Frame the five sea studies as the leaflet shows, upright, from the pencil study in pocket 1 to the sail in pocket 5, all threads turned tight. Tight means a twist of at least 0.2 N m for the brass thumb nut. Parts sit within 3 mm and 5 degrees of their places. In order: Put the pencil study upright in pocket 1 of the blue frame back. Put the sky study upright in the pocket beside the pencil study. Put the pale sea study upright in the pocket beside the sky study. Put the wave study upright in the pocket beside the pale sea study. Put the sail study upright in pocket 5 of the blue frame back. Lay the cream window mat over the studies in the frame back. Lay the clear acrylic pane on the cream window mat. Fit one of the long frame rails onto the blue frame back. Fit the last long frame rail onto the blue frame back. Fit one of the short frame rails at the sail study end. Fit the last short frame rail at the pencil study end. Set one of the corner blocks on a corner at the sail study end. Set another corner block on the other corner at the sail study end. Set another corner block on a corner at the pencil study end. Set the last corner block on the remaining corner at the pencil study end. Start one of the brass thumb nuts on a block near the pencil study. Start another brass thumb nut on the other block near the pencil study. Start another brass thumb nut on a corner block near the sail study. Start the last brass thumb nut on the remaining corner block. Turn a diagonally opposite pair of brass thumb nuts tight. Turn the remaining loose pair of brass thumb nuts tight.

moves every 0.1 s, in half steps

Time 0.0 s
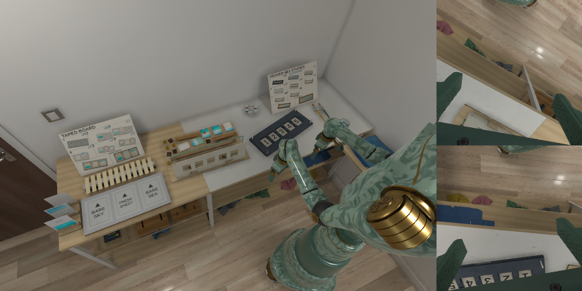C555 R637775432499600500425500433110e689721381 L576764394501600500426501433110e599715325

hold
Re514500516
Re536500540
R500498500e549496559
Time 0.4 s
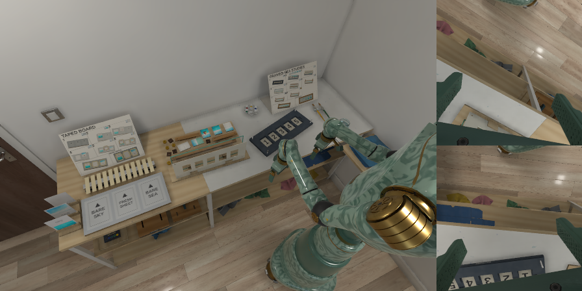C555 R637775432500600500425500433110e692721385 L576764394501600500426501433110e599715325

Re552490569
Re549484572
R500500500e544480576
Re538474578
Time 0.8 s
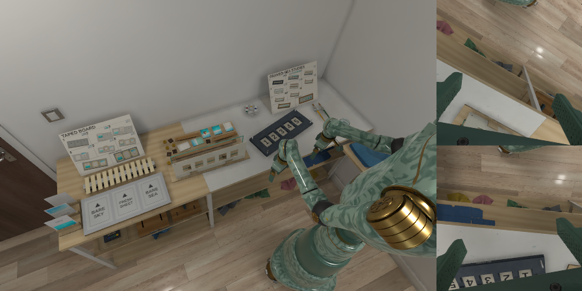C555 R637775432500600501425500433110e702718399 L576764394501600500426501433110e599715325

Re532466580
Re525460576
Re518458576
Re513454572
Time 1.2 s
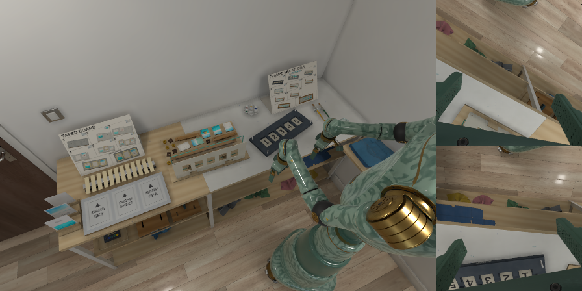C555 R637775432500600501425500433110e707711415 L576764394501600500426501433110e599715325

Re507452568
Re499450564
Re495452559
Re490450555
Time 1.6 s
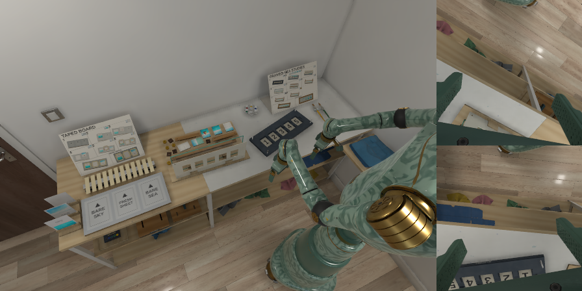C555 R637775432500600500425500433110e707701428 L576764394501600500426501433110e599715325

Re486448551
R500498500498500501460e482450546
R499490504497480499460e484456538 L489488493506508500500
R499476509494454496460 L474472486516520503500
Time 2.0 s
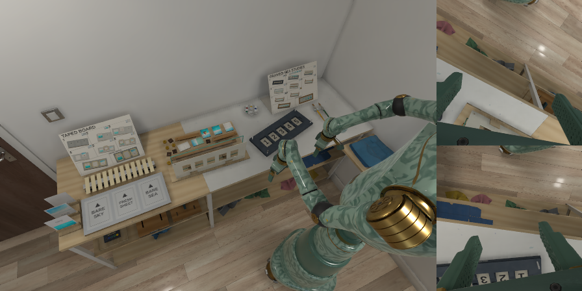C555 R637774433500600500432500427070e704691438 L575763393500600503423503436110e599716324

R496464512491426493460 L462454471525534504500
R495456517490406489460 L455438457530548506500
R495450521490398489460 L457430443528558507500
R494444525492396488500 L466428434524562507500
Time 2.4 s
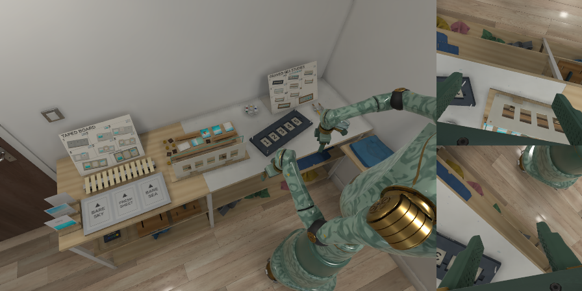C555 R636766436508600496483497401066e700685442 L567752386500598521408508463110e592719309

R493432534493396487460 L472430427515562507500
R492416543495396485479 L475432422509564507500
R489402553499396485500 L473430423502564506500e418472431
R485390558504400486500 L467426425498564505500e383446427
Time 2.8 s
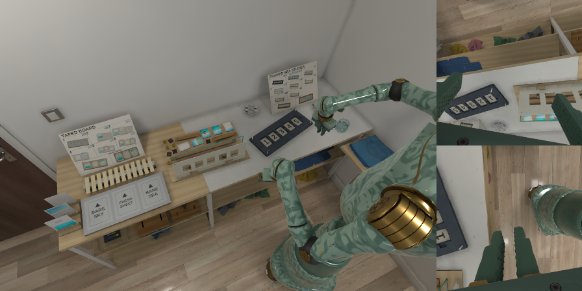C555 R634746447519598505562492422014e695677446 L561735368508596528401504513110e581717294

R482384564506406487500 L460422436494562506500e360418433
R480380564506410487500 L455416446490558508500e363402449
R480380564509416488500 L452410455489552510500e375388466
R480382564510422492500 L453404464487546511500e394384476
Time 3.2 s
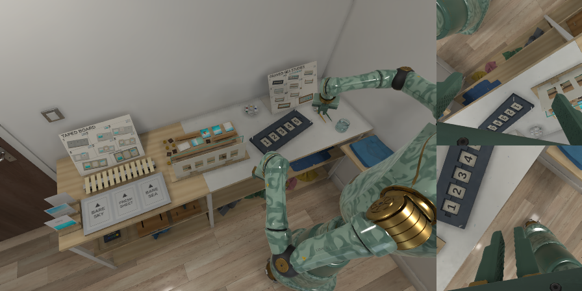C555 R630721460518596523596488474014e693665451 L551718358510598518414499551110e554698283

R482386564509428495500 L458404464487538511500e410378481
R480382564509430497500 L459400462486532514500e425374480
R479382560509434497500 L463404456485526512500e441372476
R478386557510438499500 L468410452484520510500e458376472
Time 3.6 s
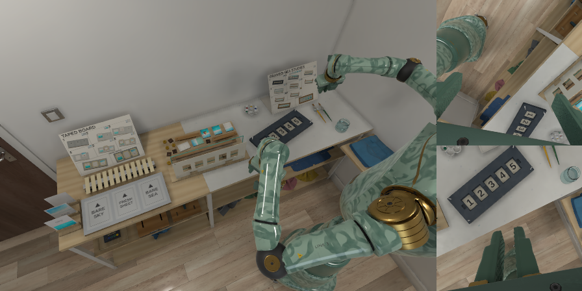C555 R626697473506593535596485522014e694656453 L543698350504600507428498569110e538672279

R481406549508448499500 L475426454486514507500e475398473
R487430536506462500500 L483444464489508506500e488426477
R493460522504478501500 L492468477
R498484507 L497486491
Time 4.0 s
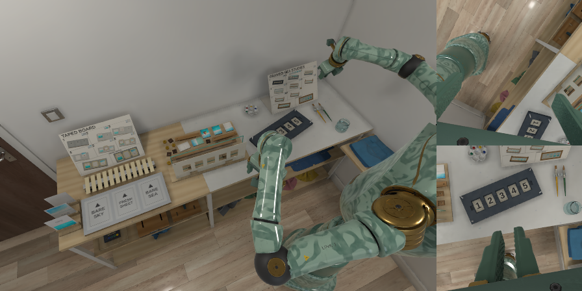C555 R623685479497592539588484544014e695652453 L540688343500600501431499573110e535656274

hold
hold
hold
hold
B502502500
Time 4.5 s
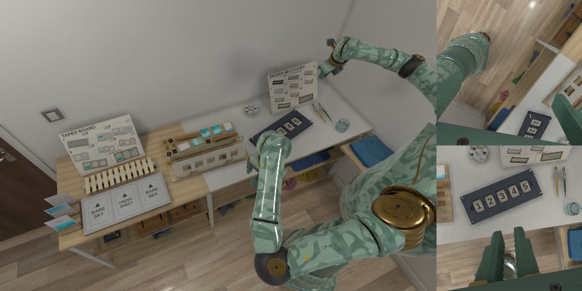C555 R623684480497592539588484544014e695652453 L539688343500600501431500573110e535656274

B504503501
B506504501
B507506501
R498500501 B509508501
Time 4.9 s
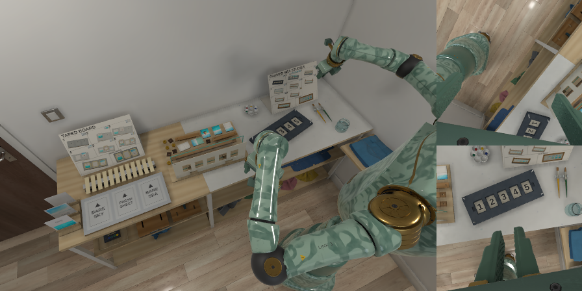C555 R621684480497592539588484544014e692652454 L537688343500600501431500573110e532656274

B511509502
B513510502
B514512502
B516513502
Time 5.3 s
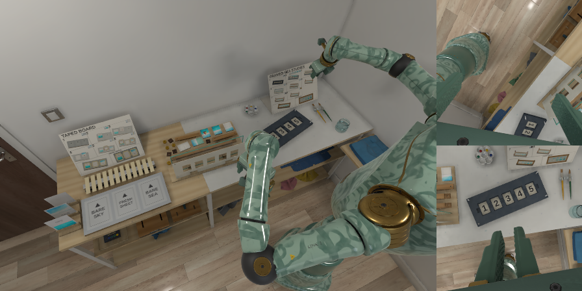C555 R613684481497592539588484545014e685652455 L530688344500600501431500572110e526656275

B518515503
B519516503
B520517503
B522518504
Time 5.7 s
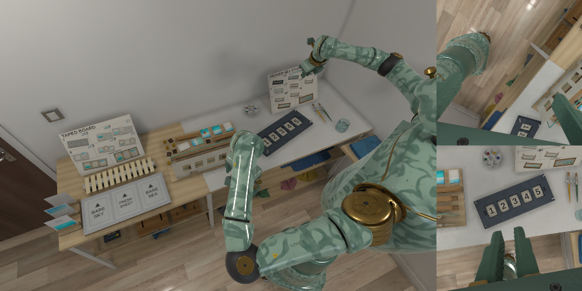C555 R601684482496592539588484545014e674652457 L520688344500600501430500572110e516656275

B523519504
B524519504
B525520504
B527522504
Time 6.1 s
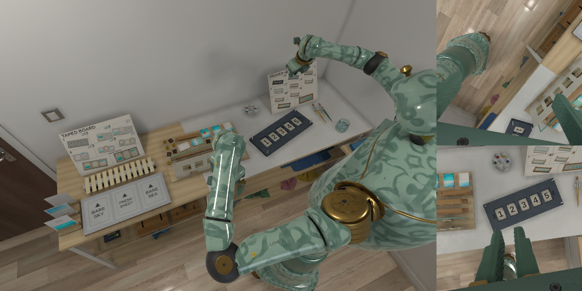C555 R587684483496592539587484547014e659652459 L507688345500600501429500571110e504656275

B527523504
B528523504
B529524504
B529524505
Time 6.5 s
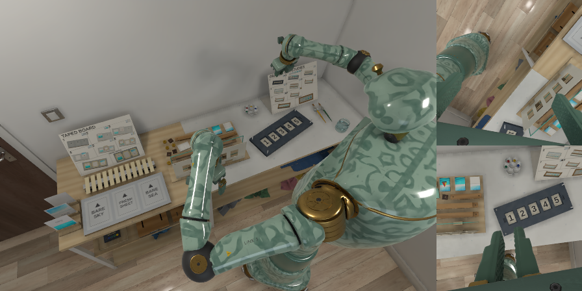C555 R572684484496592539587484547014e643652461 L494688345500600501429500570110e490656276

B530525505
B530525505
B531525504
B530525504
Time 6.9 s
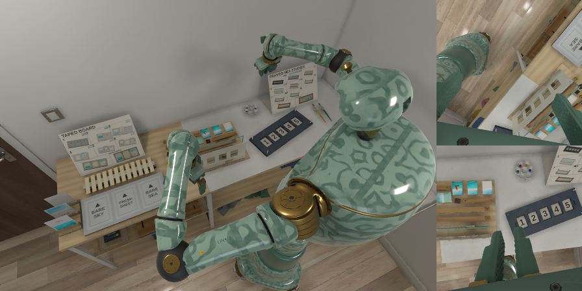C555 R551684486495592539586484549014e625652464 L475688345500600501427500569110e474656276

B530525505
B531526505
B530525505
B530524505
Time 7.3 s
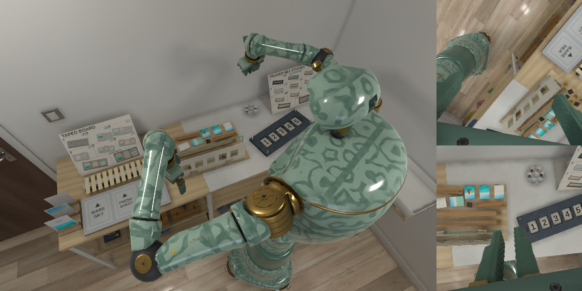C555 R535684487494592539585484550014e606652465 L461688345500600501427500568110e459656276

B529524505
B529524504
B529524504
B528523504
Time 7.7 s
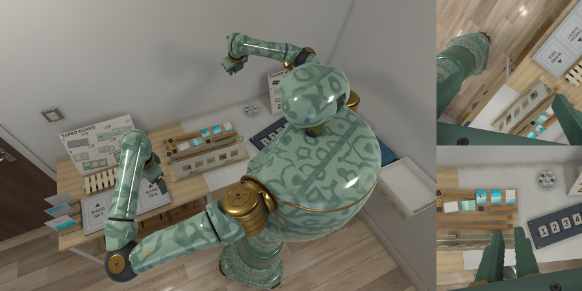C555 R515684488494592539585484551014e589652467 L443688345500600501426500567110e444656276

B526522504
B525521504
B525520504
B524519504
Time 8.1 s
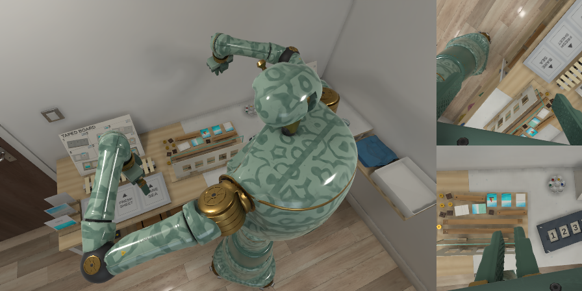C555 R499684488494592539584484552014e574652468 L429688344500600501425500566110e431656275

B523519504
B521518503
B520516503
B518515503
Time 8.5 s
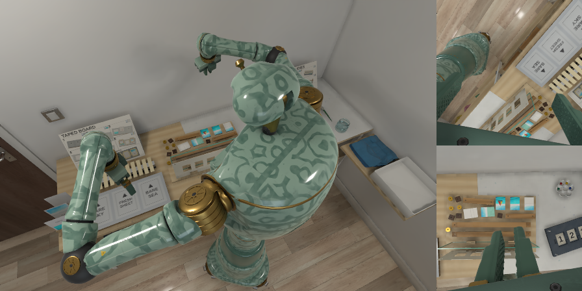C555 R487684488493592539583484553014e561652469 L418688344500600501424500565110e419656275

B517514503
B515513502
B513511502
B512510502
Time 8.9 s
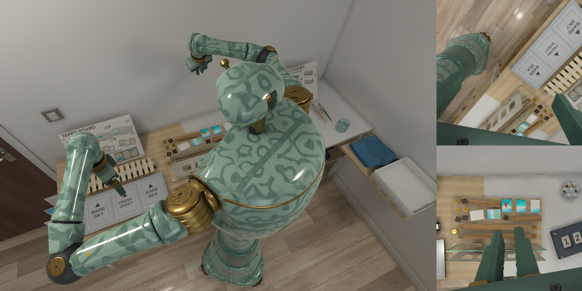C555 R478684488493592539583484553014e551652470 L409688344500600501424500565110e412656274

B510508502
B508507501
B507505501
B505504501
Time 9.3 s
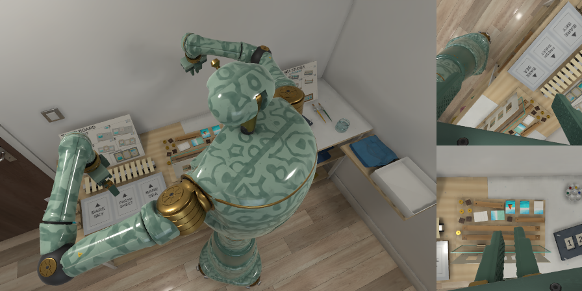C555 R471684488493592539583484554014e546652470 L404688343500600501423500564110e407656274

hold
hold
hold
hold
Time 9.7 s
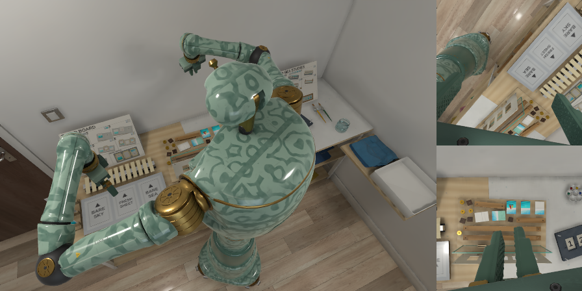C555 R470684488493592538583484554014e545652470 L403688343500600501423500564110e406656274

hold
hold
hold
hold
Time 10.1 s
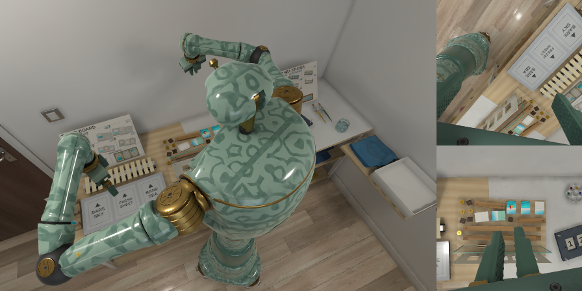C555 R470684488493592538583484554014e545652470 L403688343500600501423500564110e406656274

hold
R502500499 L502500499
R502506499e500504500 L502506499e499498498
R500516500e503510501 L500516500e501500496
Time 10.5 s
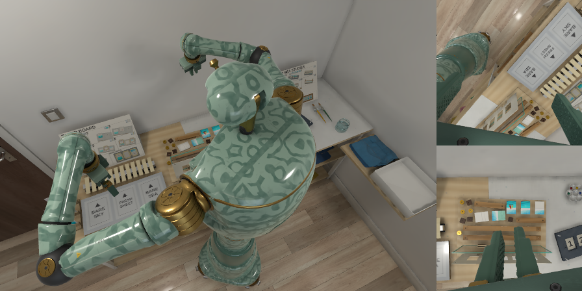C555 R471684488493592538583484554014e545652470 L403688343500600501423500564110e406656274

R500526500e503518501 L499526498e500510494
R500536500e503528501 L499536498e500520494
R502546499e503538501 L502546499e501530496
R502548499e503540501 L502548499e501532496
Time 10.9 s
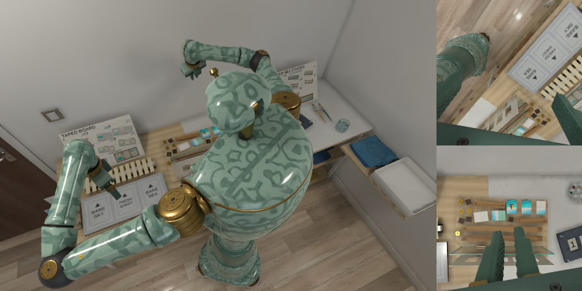C555 R471691488493592539583484554014e546658471 L403695343500600501423500564110e407660272

R502546499e503540501 L502546499e501536496
R500546500e500542500 L502546499e499540498
R500544500e500542500 L500544500e499540498
R500542500e500540500 L500542500e499538498
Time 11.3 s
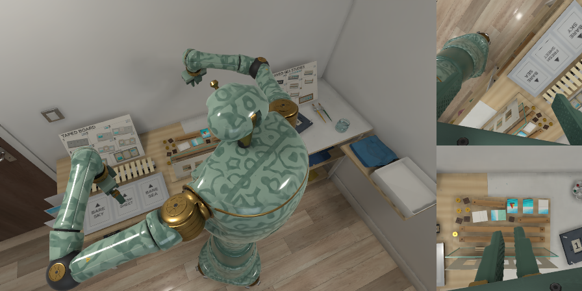C555 R471703488493592538583484554014e546667471 L403706343500600501423500564110e407668272

R502538499e501538502 L500540500e499536498
R502542499e501540502 L502542499e499538498
R502546499e501544502 L502546499e499542498
R500546500e500546500 L502548499e499544498
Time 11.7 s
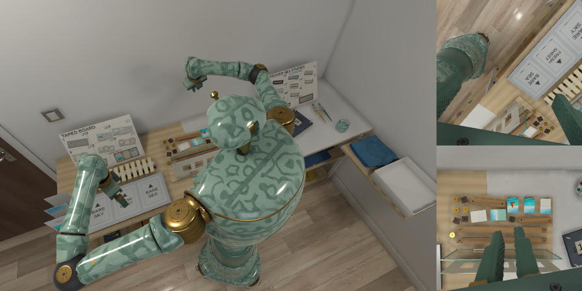C555 R471711488493592539583484554014e546676471 L403714343500600501423499564110e406676272

R499542498e500542500 L500542500e498540501
R499542498e501540502 L500540500e500538500
R502540499e501538502 L499538498e500538500
R502538499e501536502 L501538497e499536498
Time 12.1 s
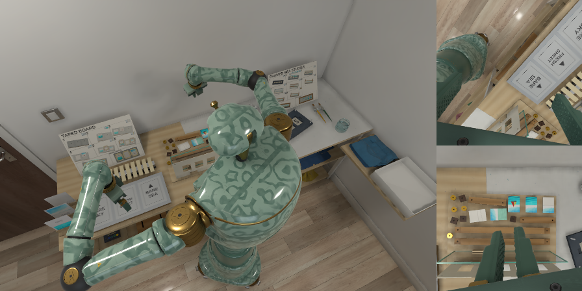C555 R471721488493592539583484554014e546684471 L403724343500600501423499564110e406685272

R500540500e499538503 L502540499e498538501
R500546500e499544503 L502546499e498544501
R500544500e501544502 L500546500e498544501
R502544499e501542502 L500544500e498542501
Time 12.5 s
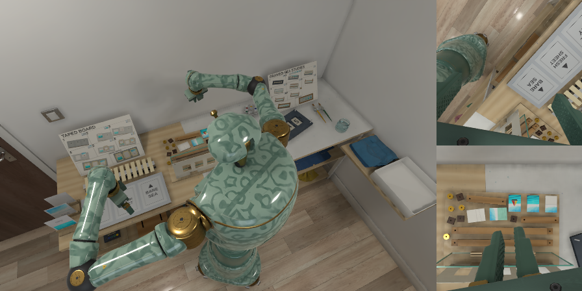C555 R471730488493592538583484554014e546693472 L403734343500600501423499564110e406693271

R502538499e501538502 L502538499e498538501
R500528500e499530503 L502530499e498530501
R499518498e499520503 L501518497e498522501
L499508498
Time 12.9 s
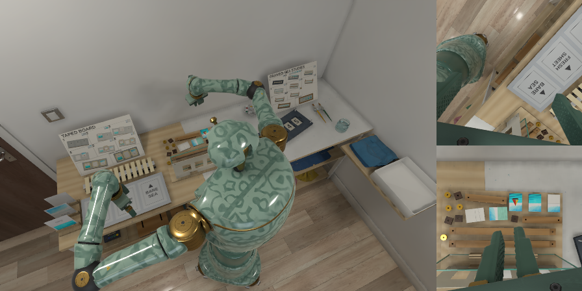C555 R471737488493592538583484554014e546700472 L403740343500600501423500564110e406700271

R502500499
hold
hold
hold
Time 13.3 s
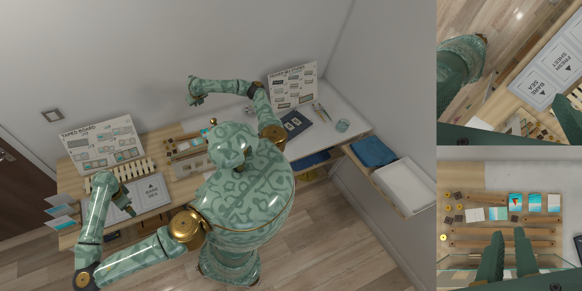C555 R471737488493592539583484554014e546700472 L403740343500600501423499564110e406700271

hold
R500506500e500506500 L502506499e500504500
R500516500e501514502 L502514499e500512500
R500528500e501524502 L500526500e498524501
R500536500e501534504 L500536500e498534501
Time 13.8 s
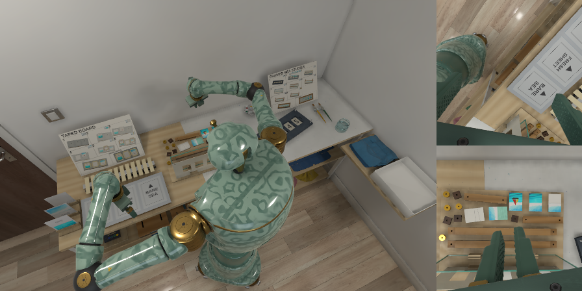C555 R471740488493592539583484554014e546702473 L403744343500600501423499564110e406703271

R500544500e499542504 L500546500e498544501
R502556499e499550504 L500556500e498550501
R500554500e499550504 L500554500e498548501
R500550500e499546504 L502548499499500498500e498544501
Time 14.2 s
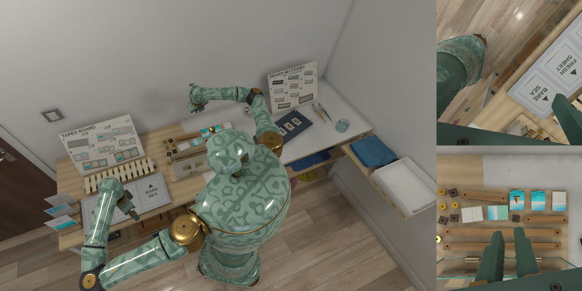C555 R471751488493592538583484554014e546712473 L403755343500600501423500564110e405713271

R500540500e499540504 L502540499e498540501
R502538499e499538504 L500538500e498538501
R502532499e499534504 L500534500e498534501
R500534500e498534505 L502536499e497534499
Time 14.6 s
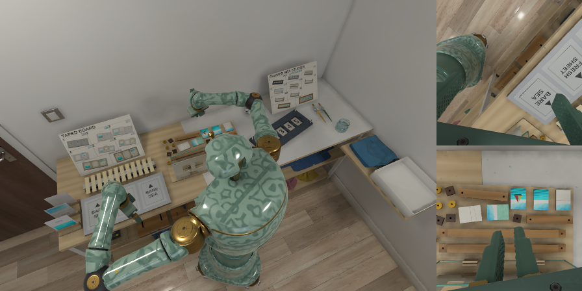C555 R471759488493592539583484554014e546720474 L403763343501600500423500564110e405721271

R500540500e498538505 L502540499e497540499
R500540500e498538505 L500538500e496540501
R500538500e498538505 L500538500e496538501
R502538499e498538507 L500538500e496538499
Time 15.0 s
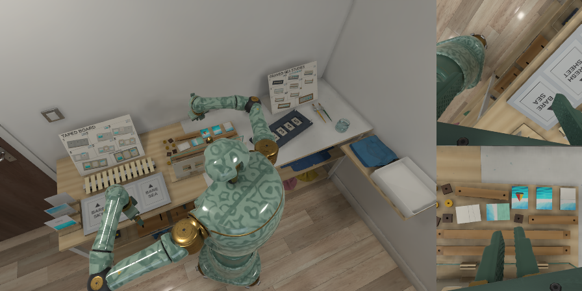C555 R470768488493592539583484554014e546728475 L403771343501600500423500564110e404729271

R502544499e498542507 L500542500e496544499
R500544500e498544507 L500544500e496546499
R499542498e496542508 L502542499e496544499
R501542497e498542507 L501544497e496544499
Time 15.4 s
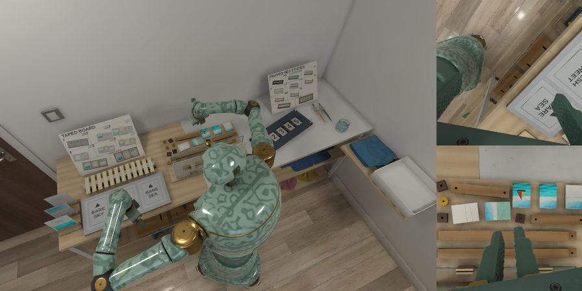C555 R470776488493592539583484554014e546737477 L403779343501600500423500564110e403738271

R502542499e498542507 L501544497e496544499
R500540500e498540507 L500542500e496542501
R500536500e498536507 L500536500e496538501
R502532499e498532507 L502532499e496534499
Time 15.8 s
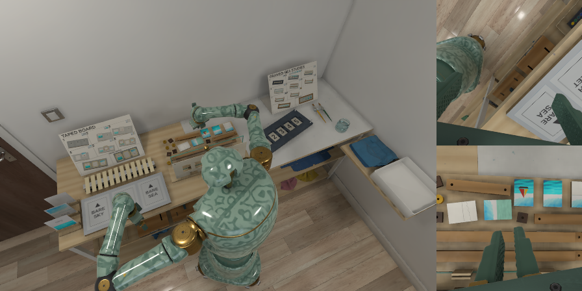C555 R470785488493592539583484554014e546745479 L403788343501600500423500564110e402747271

R502528499e499530509 L502528499e496534499
R502520499e498524507 L502520499e494532502
L500508500501500502500e497518499
hold
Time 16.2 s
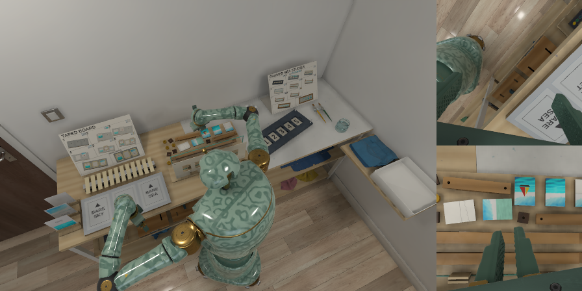C555 R470790488493592539583484554014e546750480 L403793343500600501423500564110e402752271

L503500497
hold
hold
R490518501494522502540
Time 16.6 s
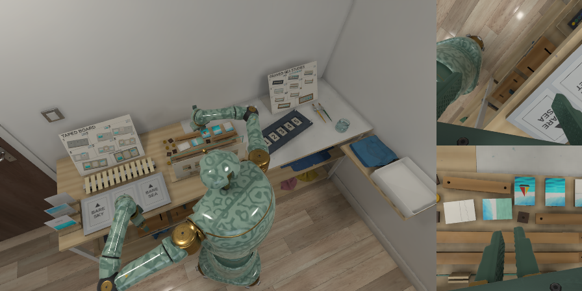C555 R471790488493592539583484554014e545750480 L403793343500600501423499564110e402752271

R477538502488548502540
R465556502482572504539
R456566503480584505500
R452570502479590507500
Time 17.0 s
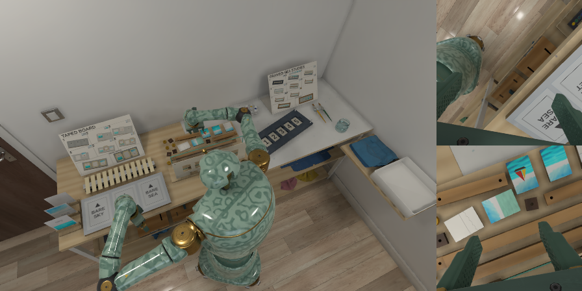C555 R464800489506596528599490512070e533751478 L403793343500600501423499564110e402752271

R451572500481594511500
R450572503484594514500
R446572504487594517500
R444572505488594519500
